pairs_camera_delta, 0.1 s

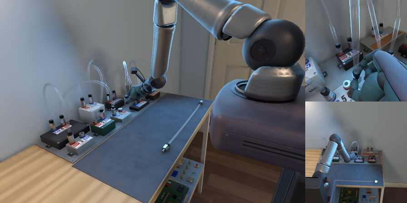R -139 3 936, -66 72 22, -13 -40 91, 5, tips 18 33 107, 18 61 109, 6 45 62, -10 43 56, -22 42 50. Base. Camera 451, -3 -91 -40

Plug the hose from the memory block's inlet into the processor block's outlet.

position x=-1 y=+2 z=+2 rotation rx=+0.1 ry=+0.2 rz=+0.1 grip=-5 thumb thumb_x=+1 thumb_y=+25 thumb_z=-18 index index_x=+6 index_y=-26 index_z=-19 middle middle_x=+0 middle_y=-1 middle_z=+1 ring ring_x=+0 ring_y=+0 ring_z=+0 little little_x=+1 little_y=-1 little_z=+1
